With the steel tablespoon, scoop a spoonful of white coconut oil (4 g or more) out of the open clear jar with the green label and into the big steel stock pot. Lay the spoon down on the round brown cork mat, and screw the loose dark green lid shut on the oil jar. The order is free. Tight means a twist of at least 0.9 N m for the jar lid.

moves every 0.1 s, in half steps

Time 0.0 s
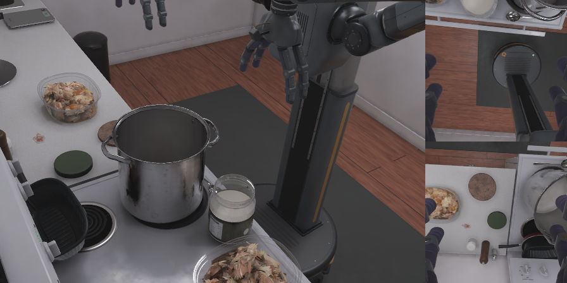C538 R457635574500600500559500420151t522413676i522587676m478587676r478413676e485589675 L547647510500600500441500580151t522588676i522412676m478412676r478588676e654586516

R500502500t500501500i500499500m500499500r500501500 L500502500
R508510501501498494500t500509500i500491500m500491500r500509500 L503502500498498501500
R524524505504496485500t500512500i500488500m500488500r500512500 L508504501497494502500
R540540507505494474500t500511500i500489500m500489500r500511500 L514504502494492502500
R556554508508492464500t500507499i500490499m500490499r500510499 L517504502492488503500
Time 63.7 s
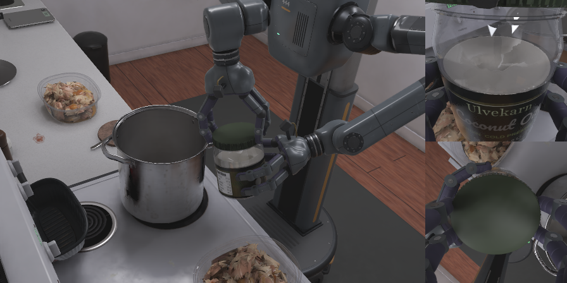C538 R525668479519596480407525528101t523440676i522560676m478558676r478439676e508609601 L530694474407532481488522597106t522563676i522438677m478437676r478564676e676614511

R501502504505526494500
R501500504504524495500
R501500502504522495500
R501500502504522495500
R501500502504522495500
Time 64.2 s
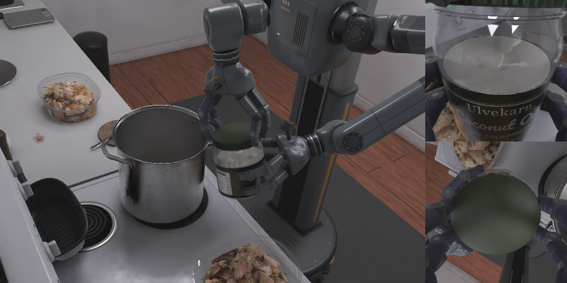C538 R525669480519596480417527549101t523440676i522560676m478558676r478439676e509608601 L530694474407532481488522597106t522563676i522438677m478437676r478564676e676614511

R501500502504522495500
R501500502504524495500
R501500504500500500500 L501496504500500500500
hold
hold
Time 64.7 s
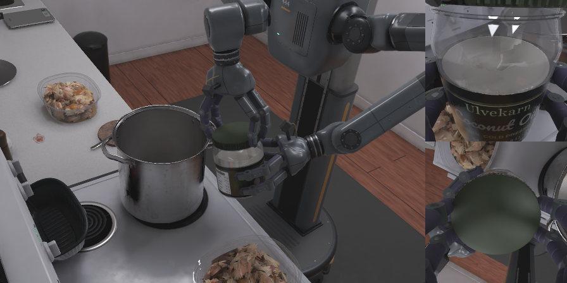C538 R525669480519596481420527554101t522440676i522560676m478559676r478439676e509608601 L530694476407533485491520598106t522562676i522437677m478436676r478563676e673610510

hold
hold
R500500503502514496500
R500502503504526495500
R498502501502522496500 L500496500497496500500
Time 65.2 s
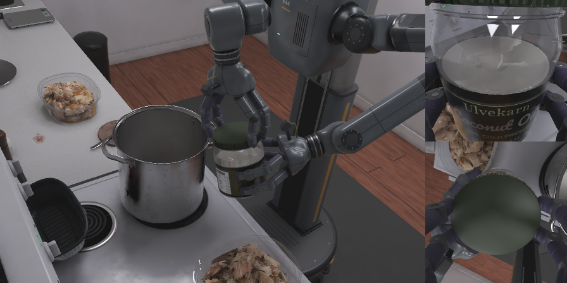C538 R525668480519596481424527560101t522440676i522560676m478559676r478439676e509608601 L530694476407533486492520598106t522562676i522437677m478436676r478563675e673610510

hold
R502500499
hold
hold
R502498499498506497500t500512500i500479499m500479499r500522499
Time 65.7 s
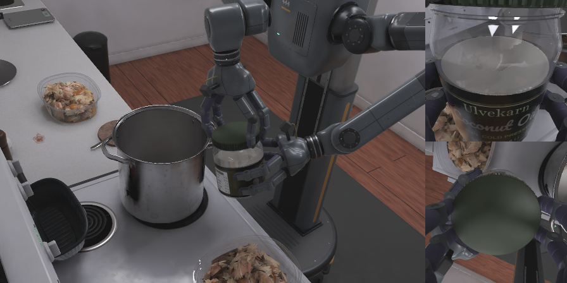C538 R525669480519596481425526561101t522440676i522561676m478559676r478439676e509608602 L530695476407534488494519598106t522562676i522437677m478435676r478563675e671608510

R502498499498502497500t500499500i500500501m500500501r500500501
R500498500499504498500t500498500i500501500m500501500r500499500
Rt500497500i500502500m500502500r500497500
Rt500497500i500502500m500502500r500497500
R500498503t500497500i500503500m500502500r500497500
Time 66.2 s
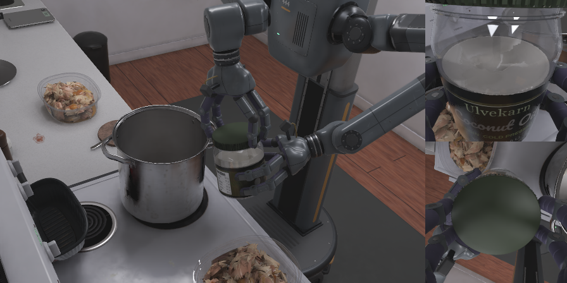C538 R525669480519596480425527560108t522436676i522564676m478563676r478436676e509608601 L530694475407533483490521597106t522562676i522437677m478436676r478563676e674612511

R498490504t500497500i500501500m500502500 Lt500474499i500543494m500545494r500457495
R496478508m500502500r500499500e506484505 L498496501
R493468510e508480507 L501512502505500506500
R493460510t500501500 L502532503510500513500t501475499i500542494m500544494r500458495
R493458510i500501500 L504556502516498518500
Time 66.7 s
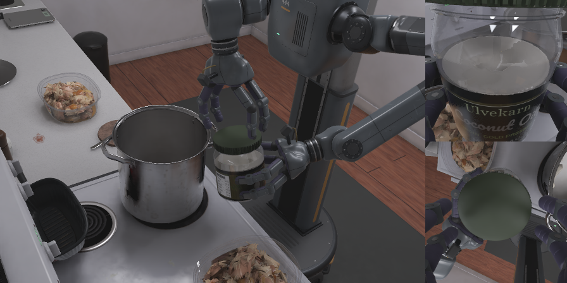C538 R524661481519596480425528561112t522434676i522565676m478565676r478434676e510605603 L530698475406529484488517598106t522562676i522437676m478436676r478563676e675618509

R493460508 L503570500521498522500m500543495r500458496
R493468508 L501576502519500518500t500476499i500541495m500542495r500459496
R496476508 L499576506512500513500
R496482508 L499574508509500508500
R496484508 L497574510i500540495r500460496
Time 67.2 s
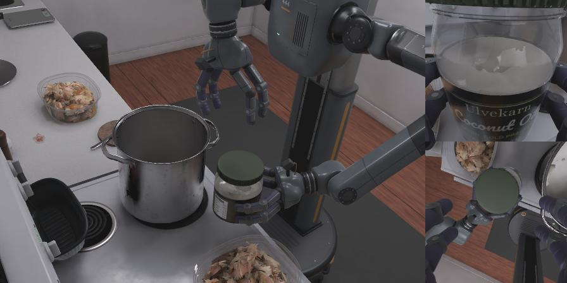C538 R522653482519596480425527561112t522435676i522566676m478565676r478434676e510603604 L530719476402517487487500599106t522562676i522437676m478436676r478563676e672639502

R498486507 L496572511m500541495
R499488506 L495570514
R499492506 L494560512
L494544509500498500500
R501500504 L498526507
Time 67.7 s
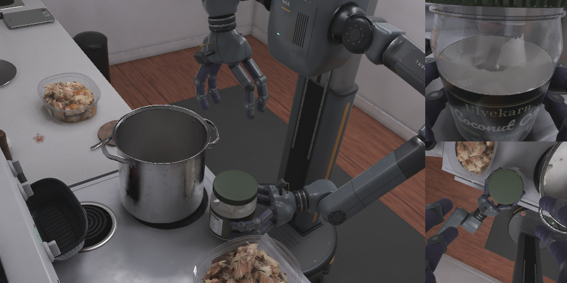C538 R521650483519596480425527561112t522435676i522566676m478565676r478434676e510602604 L528737478402516487486499599106t522562676i522437676m478436676r478563676e669655500

L501516504
hold
hold
Lt500477499i500539496m500540496r500461496
hold
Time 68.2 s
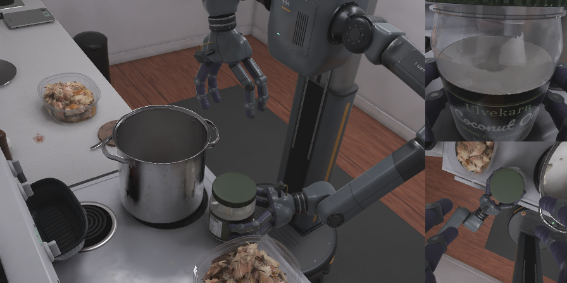C538 R522650483519596480425527561112t522435676i522566676m478565676r478434676e510602604 L528738478402516486486499599106t522563676i522437676m478436676r478563676e669656500

hold
hold
L501498502500500500500
L500498500
hold
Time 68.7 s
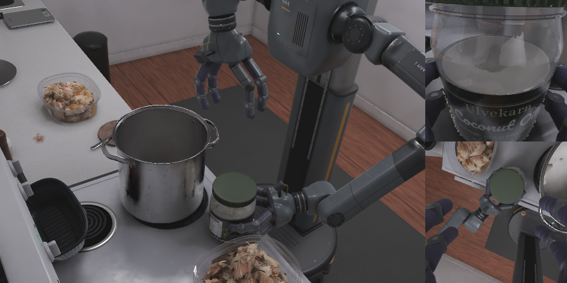C538 R522650483519596480425527561112t522435676i522566676m478565676r478434676e510602604 L528738478402516486486500599107t522563676i522437676m478436676r478563675e669656500

hold
L501498502
hold
hold
hold
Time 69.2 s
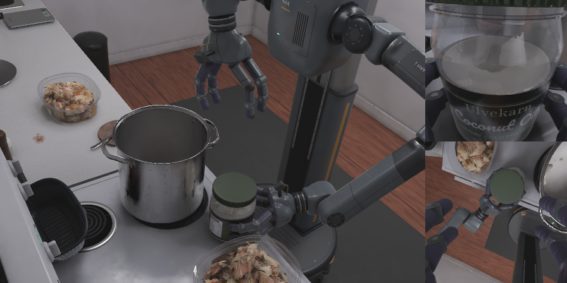C538 R521650483519596480425527561112t522435676i522566676m478565676r478434676e510602604 L528738479402516486486499599107t522563676i522437676m478436676r478563676e669656500

hold
hold
hold
hold
hold
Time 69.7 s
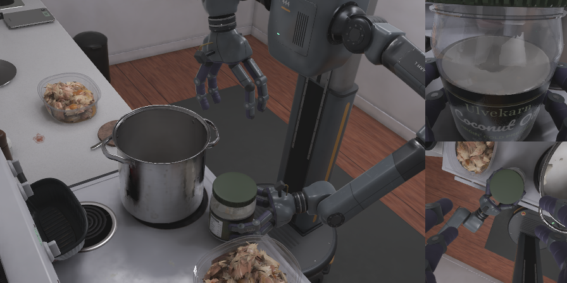C538 R521650483519596480425527561112t522435676i522566676m478565676r478434676e510602604 L528738479402516486486500599107t522563676i522437676m478436676r478563675e669656500

L501502502t500485500i500525499m500526499r500474499
Lt500496500i500506500m500506500r500494500
Lt500501500i500499500m500499500r500501500
Lt500502500i500499500m500499500r500502500
Lt500502500i500498500m500498500r500502500
